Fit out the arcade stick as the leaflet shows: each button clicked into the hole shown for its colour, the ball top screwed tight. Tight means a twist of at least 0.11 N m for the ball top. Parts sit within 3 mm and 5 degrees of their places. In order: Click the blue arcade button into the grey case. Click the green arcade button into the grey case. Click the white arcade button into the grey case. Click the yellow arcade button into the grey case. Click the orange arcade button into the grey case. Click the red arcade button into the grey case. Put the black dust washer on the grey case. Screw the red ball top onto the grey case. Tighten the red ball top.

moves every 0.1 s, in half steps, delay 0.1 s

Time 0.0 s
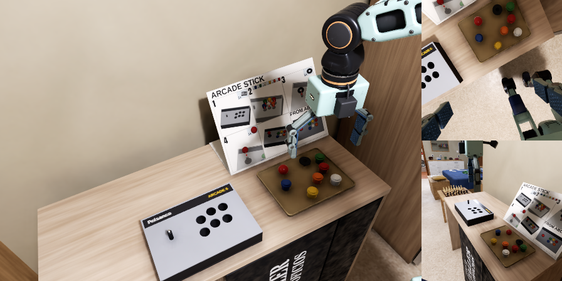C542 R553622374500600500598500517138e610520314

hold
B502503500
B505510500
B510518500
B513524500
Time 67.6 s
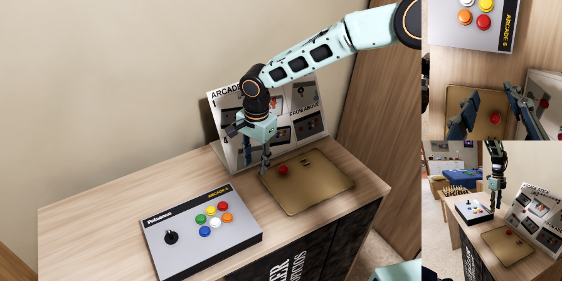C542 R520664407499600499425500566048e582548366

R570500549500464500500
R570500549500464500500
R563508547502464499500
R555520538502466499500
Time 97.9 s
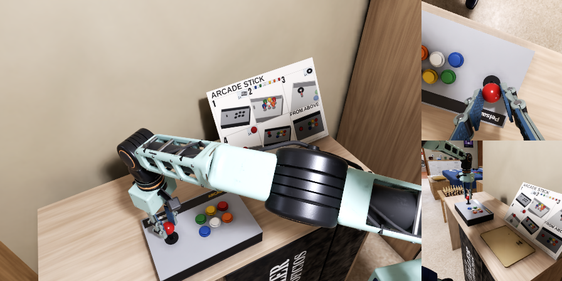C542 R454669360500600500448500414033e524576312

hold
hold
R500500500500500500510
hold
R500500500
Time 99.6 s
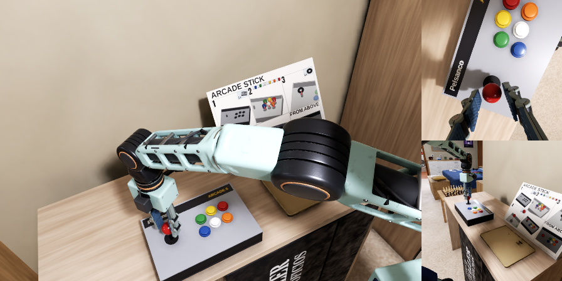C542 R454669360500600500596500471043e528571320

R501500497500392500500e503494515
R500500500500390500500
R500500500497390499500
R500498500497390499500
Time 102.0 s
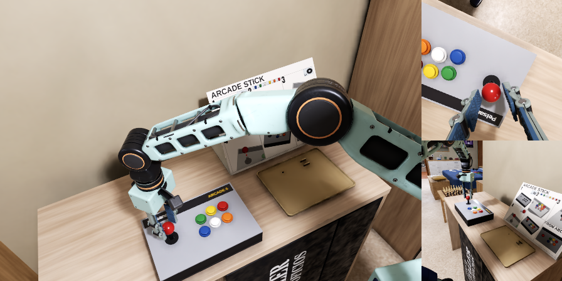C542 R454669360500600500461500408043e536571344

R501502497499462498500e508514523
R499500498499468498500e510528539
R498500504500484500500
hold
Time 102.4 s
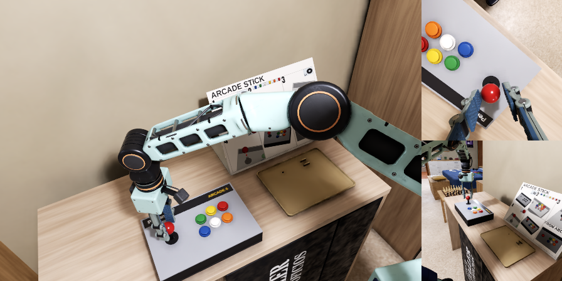C542 R454669360501600500482500402043e538575350

hold
hold
R500500500498500501482
R502500499
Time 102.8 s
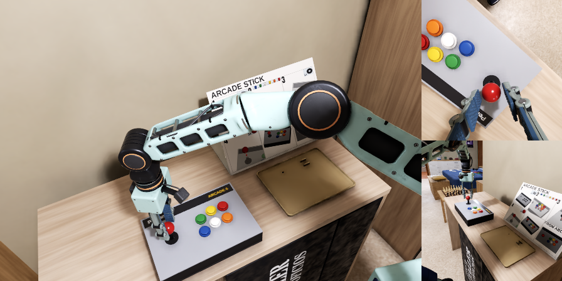C542 R454669359500600500482500402040e538574350

hold
hold
R502500499500518500500
R502500499500560500491
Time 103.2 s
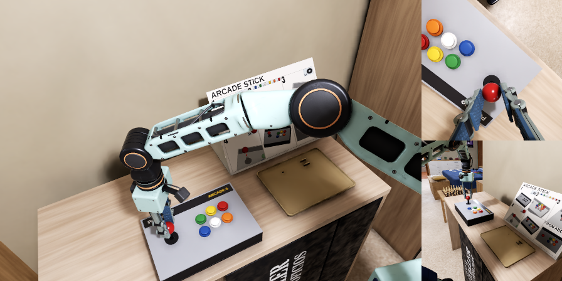C542 R454669360500600500477500403033e538574350

R502500499502596499500
R501500497502608499500
R501500497500610500500
R501500497500610500500
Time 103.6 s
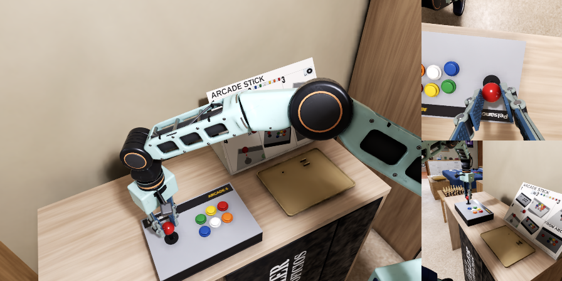C542 R454669360499600500416499445033e537572347

R501500497501612497500
R501500497501610497500
R501500497502610499500
R501500497502610499500
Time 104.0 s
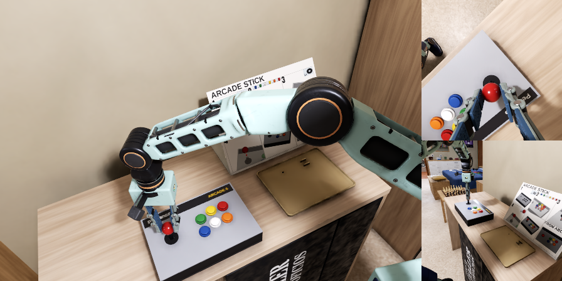C542 R455669360499600500403499525033e536570342

R498500497499610498500
R498500497500608500500
R498500497500612500500
R499500498500610500500
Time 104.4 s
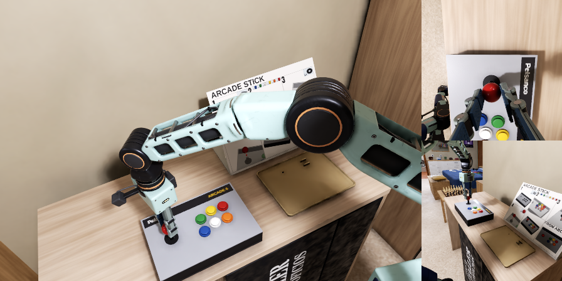C542 R455669360500600500453500588033e534569338

R499500498500610500500
R497500499500610500500
R497500499500612500500
R497500499500612500500
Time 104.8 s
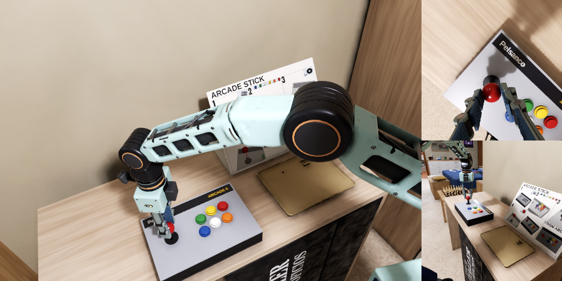C542 R455669359500600500534500594033e533568333

R497500499502610499500
R498500501502608499500
R498500501502610499500
R498500501503610501500
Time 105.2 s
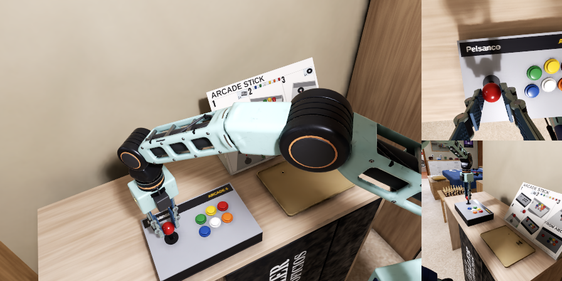C542 R455669359500600499592500539033e531569329

R498500501503610501500
R498500501502612499500
R499500503502612499500
R501500502502610499500
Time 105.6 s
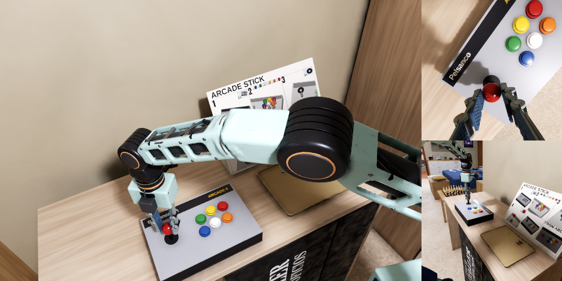C542 R454669359500600500591500458033e529569324

R501500502502610499500
R501500502502610499500
R501500502502612499500
R501500502501610497500
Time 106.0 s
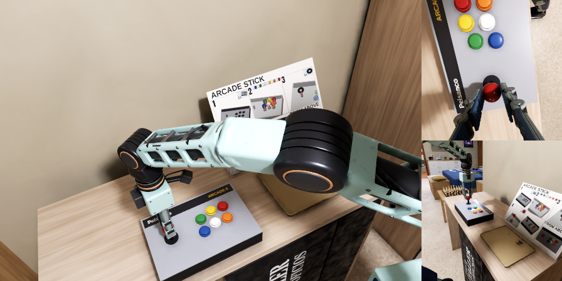C542 R454669359499600500530500404033e528570320

R501500502501598497500
R502500499502568499500
R502500499500548500500
R502500499500538500500
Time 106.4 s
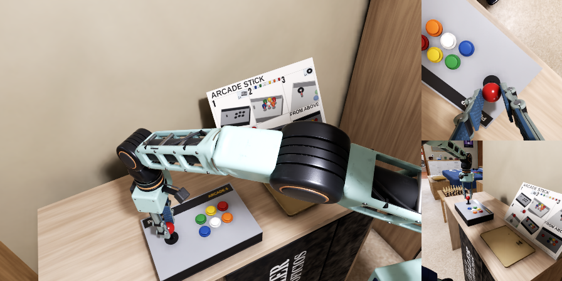C542 R454669360500600500478500403033e527572318

R502500499500536500500
R503502501500538500500e489516476
R502502499502532499500e484528458
R502500499
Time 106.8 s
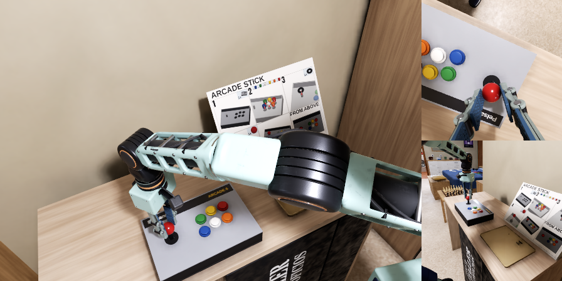C542 R454669360500600500449500414033e525575313

Re494510487
hold
hold
hold
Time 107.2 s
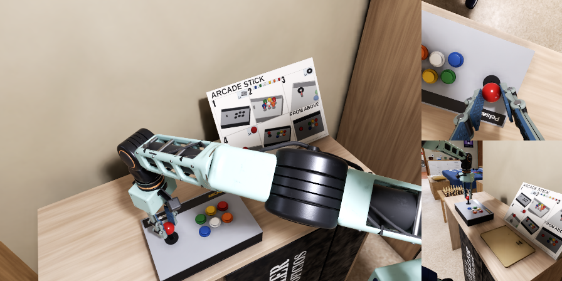C542 R454669360500600500448500414033e524576311

R502500499500500500510
hold
hold
hold
R498500501500482500500
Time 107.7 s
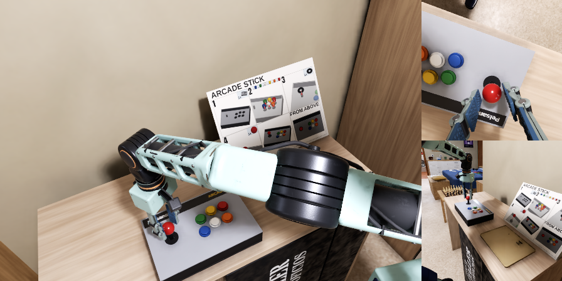C542 R455669359500600500448500414043e524576311

R500500500500440500500
R500500500500404500500
R500500500500390500500
R500500500500390500500
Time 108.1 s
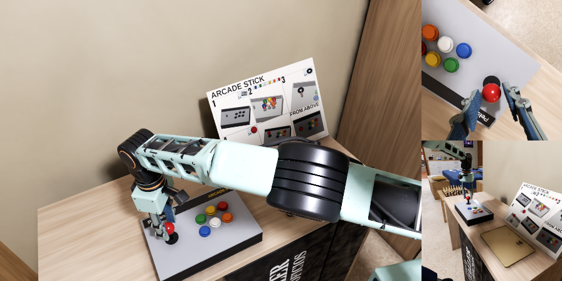C542 R455669359500600500485500401043e525575313

R500500500500390500500
R500500500500388500500e505494514
R500500500499392498500
R500500500499390498500
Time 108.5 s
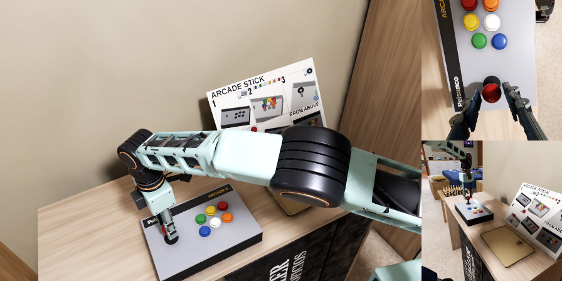C542 R454669359500600500571500430043e527572317

R501500502498390501500
R500500500498390501500
R500500500500390500500
R500500500500390500500
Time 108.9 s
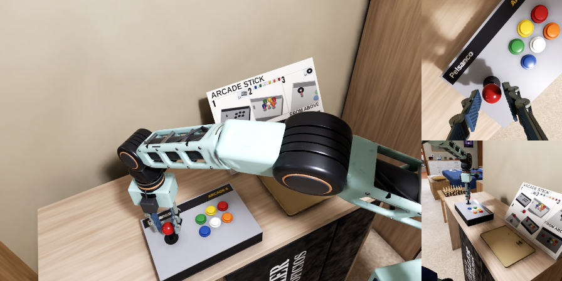C542 R455669359500600500600500505043e528570322

R500500500498390501500
R500498500497390499500e505498518
R500500500499392498500
R499502498500392500500
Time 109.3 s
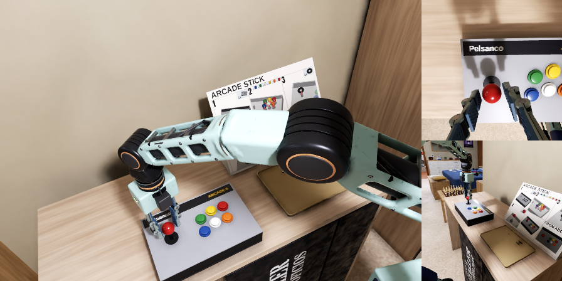C542 R454669360500600500563500578043e530569326

R500500500500390500500
R500498500500388500500
R500500500498392501500
R502502499497390499500
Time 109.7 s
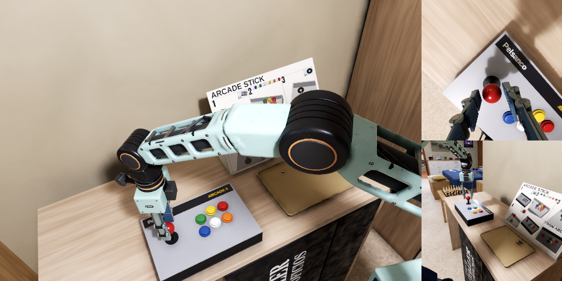C542 R454669359500600500496500600043e531569330

R501500502500390500500
R500500500500390500500
R499500498500390500500
R500502500500390500500
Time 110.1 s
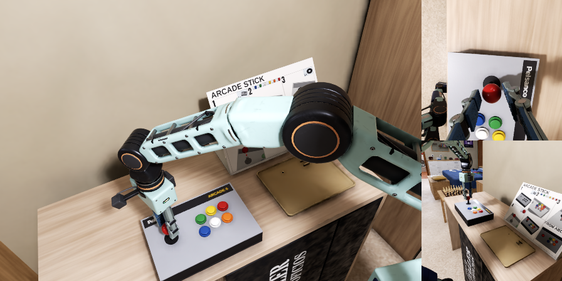C542 R455669359500600500423500564043e533569335

R500500500498392501500e506502515
R500500500497392499500
R500500500500390500500
R500500500500390500500
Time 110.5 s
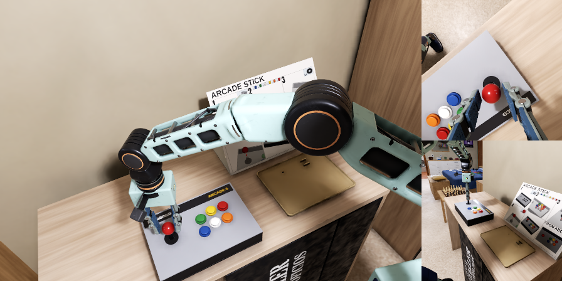C542 R454669359500600500403500477043e535570340

R500498500500390500500
R500500500498402501500
R500500500498430501500
R500500500500452500500
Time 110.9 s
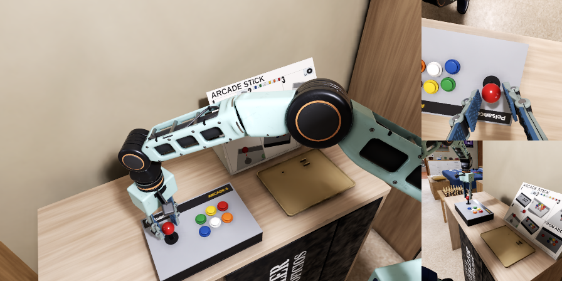C542 R454669359500600500445500416043e536571344

R500500500500462500500
R500500500500464500500
R502502499499462498500e509516528
R500502500500472500500e512524540
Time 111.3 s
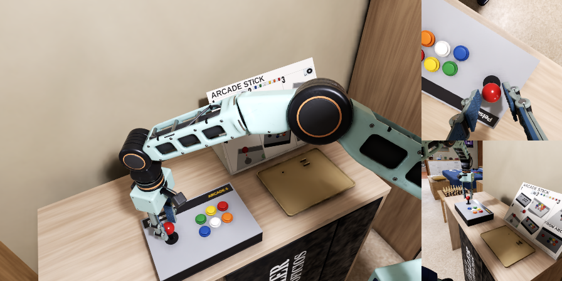C542 R455669359500600500473500404043e537573347

R499500503500488500500
hold
hold
hold
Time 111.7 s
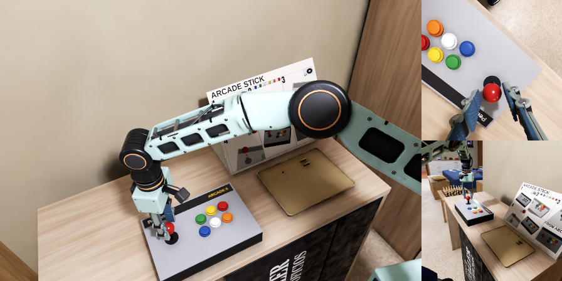C542 R455669359500600500482500402043e538575350

R500500500500500500482
R497500499
hold
hold
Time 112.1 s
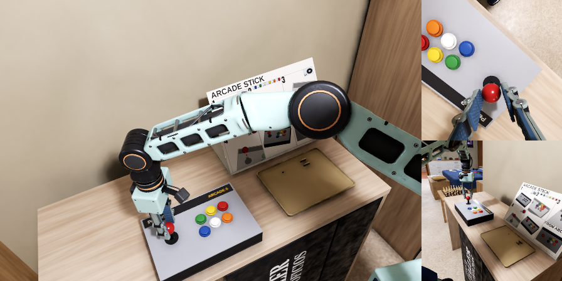C542 R454669360501600500482500402033e538575350

hold
R499500498498500501492
R499500498498524501500
R499500498500566500500
R499502498501592502500
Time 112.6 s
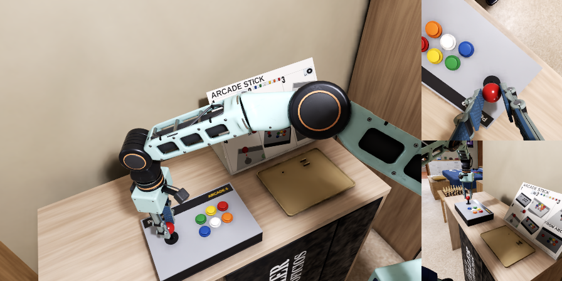C542 R454669360501600500475500403033e538575349

R499502498501602502500
R499502498500602500500
R499502498500604500500
R499504498500606500500
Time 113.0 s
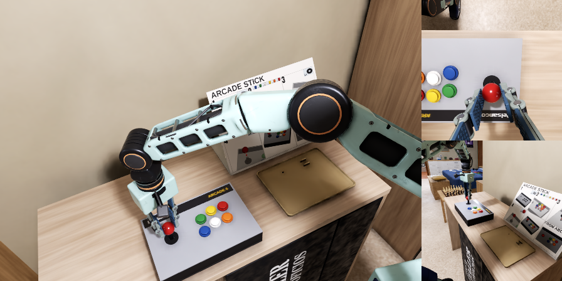C542 R455669360500600500412500452033e537572345

R499504498500604500500
R499504498500602500500
R499504498502602499500
R497506499502604499500
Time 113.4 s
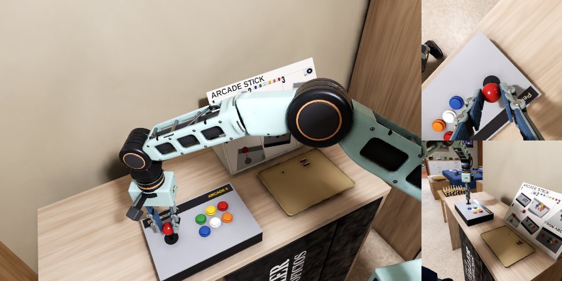C542 R455669360500600500404500529033e535570341

R497506499500604500500
R497506499500604500500
R497508499500604500500
R497508499502604499500
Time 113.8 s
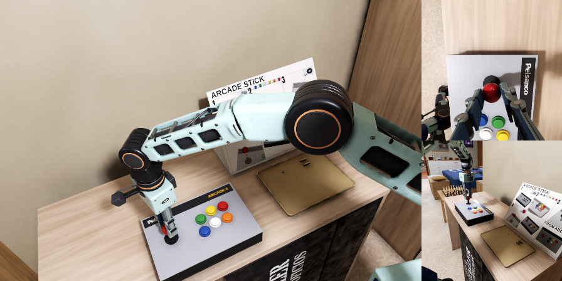C542 R455669360500600500452500588033e534570338

R497508499502602499500
R497508499501602502500
R497508499501604502500
R497508499502602499500
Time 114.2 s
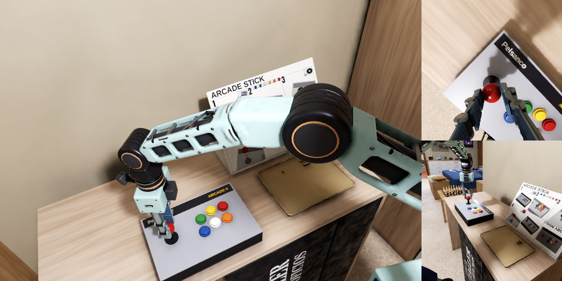C542 R455669360500600500528500596033e533569333

R498508501502604499500
R498508501502602499500
R497508502502604499500
R498508501502604499500
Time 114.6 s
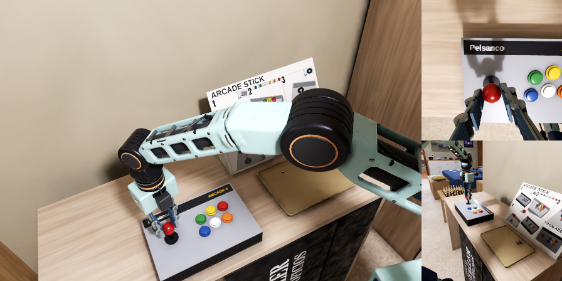C542 R455669359500600500582500557033e531569330

R498508501502604499500
R498508501502602499500
R498508501502602499500
R498508501502606499500
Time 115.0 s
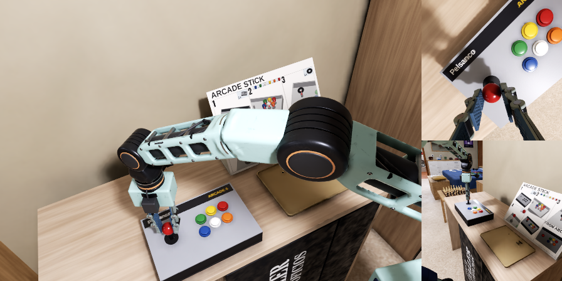C542 R454670359500600500599500483033e530570326

R498508501502610499500
R498506501501608502500
R498504501501602502500
R499504503502594499500
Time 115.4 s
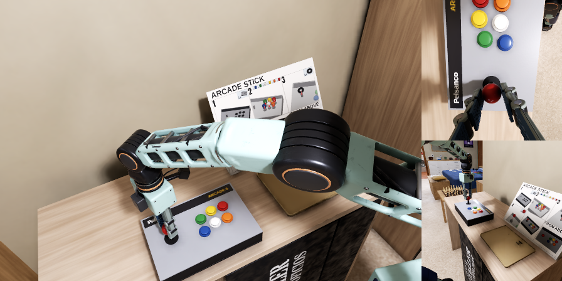C542 R454670359500600500551500414034e528571321

R499504503502586499500
R499502503501580502500
R501502502501578502500
R501502502502566499500
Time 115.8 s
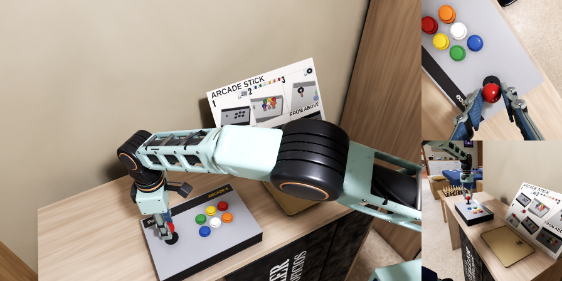C542 R454670359500600500498500400034e527572319

R501500502501552497500
R501500502500544500500e493508486
R501502502500538500500e484524462
R498500501502524499500
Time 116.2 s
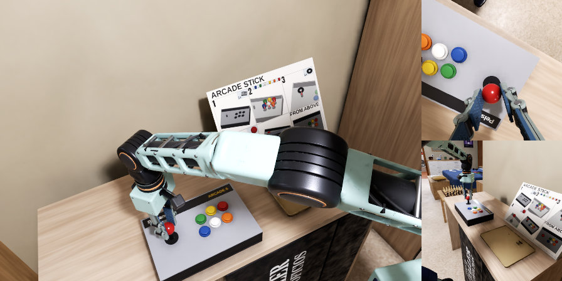C542 R454671360500600499455499411033e525575314

Re492516481
hold
R498500501501502502500
hold
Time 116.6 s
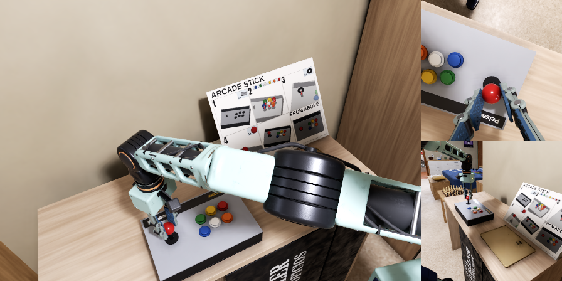C542 R454671360501600499449500414033e524577312

hold
R498500501500500500517
hold
hold
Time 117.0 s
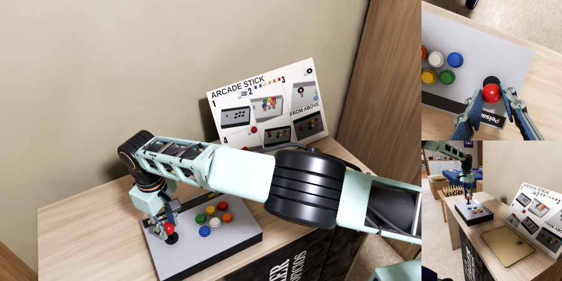C542 R454671360500600500449500414035e524577312

hold
R500498500
R500482500
R500462500
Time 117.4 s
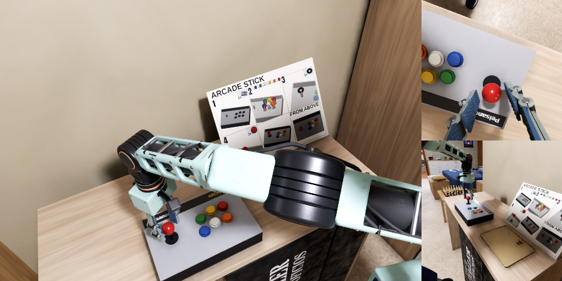C542 R454670360500600500449500414050e524576312

R503440498e509476489
R508430497500500500515
R517434493500490500500
R526448492500478500530
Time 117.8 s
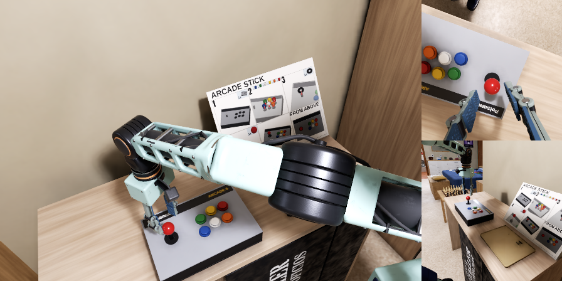C542 R455657359500600500449500414057e527569310

R534456486500470500500
R539458483499466498525
R545460484501466497500
R543462485502468499522
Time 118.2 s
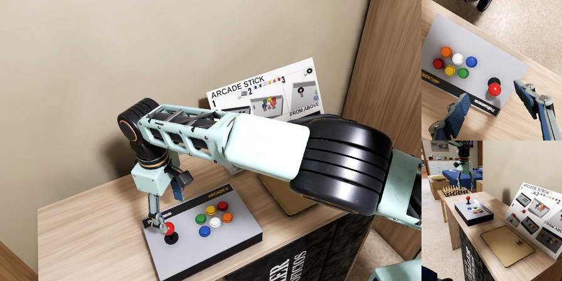C542 R463647356500600500471500404094e534557305

R537466487500474500500
R529474490499478498500
R515486494
R503496498499496498500
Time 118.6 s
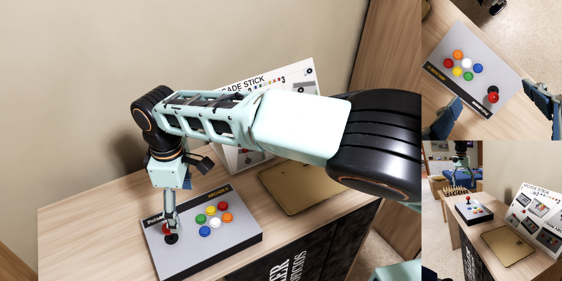C542 R471641354499600500489500401110e539550303

hold
hold
hold
hold
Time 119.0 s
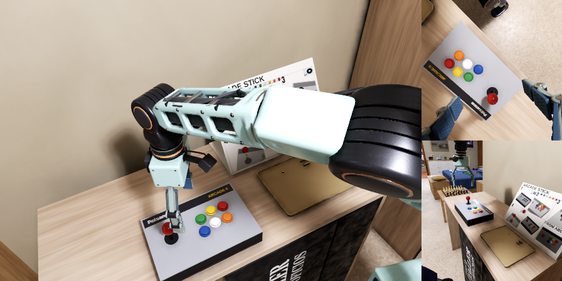C542 R471641354500600500490500401110e539550303

hold
hold
hold
hold
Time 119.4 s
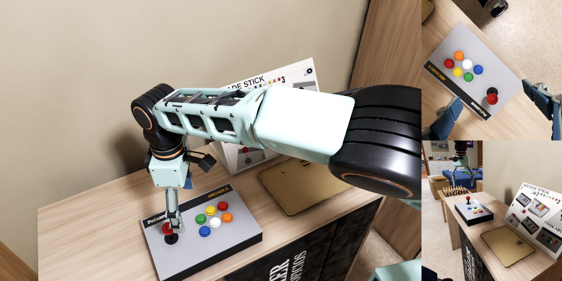C542 R471641354500600500490500401110e539550303

hold
hold
hold
hold
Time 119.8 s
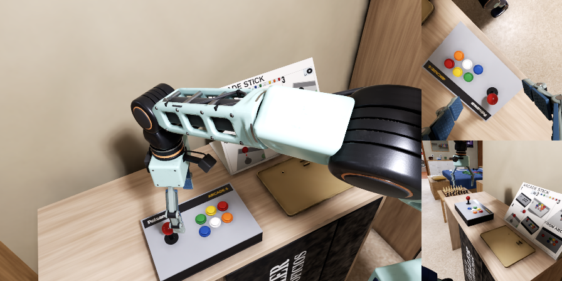C542 R471641354500600500489500401110e539550303

done
